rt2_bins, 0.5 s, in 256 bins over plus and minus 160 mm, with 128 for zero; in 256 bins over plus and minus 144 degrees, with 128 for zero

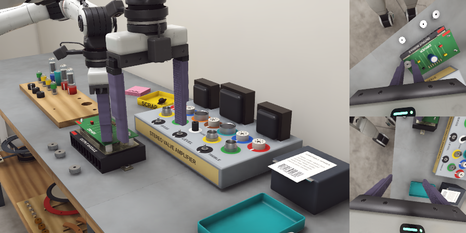R 527 -200 1017, 1 0 -100, 90 43 0, 108. L 439 35 910, 0 0 -100, 4 100 0, 23. Camera 467 -850 1288, 14 92 -36, 99 -16 -3

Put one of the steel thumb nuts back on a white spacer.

0 128 128 128 128 128 128 40 128 128 128 128 128 72 255
